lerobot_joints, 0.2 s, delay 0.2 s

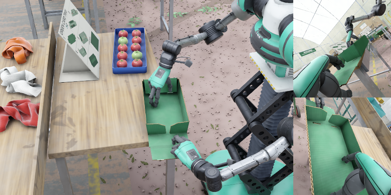R joints 35 26 -43 100 38 -77 5, 476 -61 27, -11 -11 -99, 76 63 -15, 96, tips 17 -6 123, 24 105 124, 7 106 126, -10 40 66, -21 39 60. L joints 15 31 0 65 113 -81 -98, 471 259 3, 24 -64 -73, -25 68 -69, 65, tips 15 -7 124, 24 -87 125, 7 -87 125, -10 -40 66, -21 -39 60. Torso joints 316. Base. Camera 729 1179 1003, -11 -78 -61, -99 16 -2
{"right_j1.pos": 35.0, "right_j2.pos": 26.3, "right_j3.pos": -43.0, "right_j4.pos": 100.3, "right_j5.pos": 38.1, "right_j6.pos": -77.0, "right_j7.pos": 4.7, "right_grip.pos": 100, "right_thumb_x.pos": 16.8, "right_thumb_y.pos": -6.1, "right_thumb_z.pos": 123.2, "right_index_x.pos": 23.8, "right_index_y.pos": 105.4, "right_index_z.pos": 124.4, "right_middle_x.pos": 6.6, "right_middle_y.pos": 106.1, "right_middle_z.pos": 126.0, "right_ring_x.pos": -9.8, "right_ring_y.pos": 39.9, "right_ring_z.pos": 66.1, "right_little_x.pos": -21.4, "right_little_y.pos": 39.2, "right_little_z.pos": 59.8, "left_j1.pos": 15.2, "left_j2.pos": 31.5, "left_j3.pos": 0.1, "left_j4.pos": 65.2, "left_j5.pos": 112.6, "left_j6.pos": -81.3, "left_j7.pos": -98.2, "left_grip.pos": 68, "left_thumb_x.pos": 15.0, "left_thumb_y.pos": -6.7, "left_thumb_z.pos": 124.3, "left_index_x.pos": 24.2, "left_index_y.pos": -86.7, "left_index_z.pos": 125.2, "left_middle_x.pos": 6.8, "left_middle_y.pos": -87.5, "left_middle_z.pos": 125.1, "left_ring_x.pos": -9.7, "left_ring_y.pos": -40.3, "left_ring_z.pos": 66.2, "left_little_x.pos": -21.5, "left_little_y.pos": -39.1, "left_little_z.pos": 59.7, "t1.pos": 316.3, "forward.pos": 0.0, "left.pos": 0.0, "turn_left.pos": 0.0}

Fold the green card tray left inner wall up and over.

{"right_j1.pos": 35.7, "right_j2.pos": 25.4, "right_j3.pos": -43.8, "right_j4.pos": 97.0, "right_j5.pos": 38.6, "right_j6.pos": -78.4, "right_j7.pos": 4.1, "right_grip.pos": 100, "right_thumb_x.pos": 16.6, "right_thumb_y.pos": -6.9, "right_thumb_z.pos": 123.5, "right_index_x.pos": 23.7, "right_index_y.pos": 105.8, "right_index_z.pos": 124.1, "right_middle_x.pos": 3.6, "right_middle_y.pos": 107.3, "right_middle_z.pos": 126.6, "right_ring_x.pos": -10.6, "right_ring_y.pos": 40.0, "right_ring_z.pos": 66.1, "right_little_x.pos": -20.9, "right_little_y.pos": 39.5, "right_little_z.pos": 59.5, "left_j1.pos": 13.7, "left_j2.pos": 32.8, "left_j3.pos": 1.2, "left_j4.pos": 73.3, "left_j5.pos": 112.3, "left_j6.pos": -79.3, "left_j7.pos": -91.3, "left_grip.pos": 68, "left_thumb_x.pos": 15.0, "left_thumb_y.pos": -6.6, "left_thumb_z.pos": 124.3, "left_index_x.pos": 23.7, "left_index_y.pos": -86.6, "left_index_z.pos": 125.2, "left_middle_x.pos": 6.0, "left_middle_y.pos": -87.3, "left_middle_z.pos": 125.2, "left_ring_x.pos": -9.8, "left_ring_y.pos": -40.2, "left_ring_z.pos": 66.5, "left_little_x.pos": -21.3, "left_little_y.pos": -39.0, "left_little_z.pos": 60.0, "t1.pos": 315.7, "forward.pos": 0.0, "left.pos": -0.1, "turn_left.pos": 0.0}
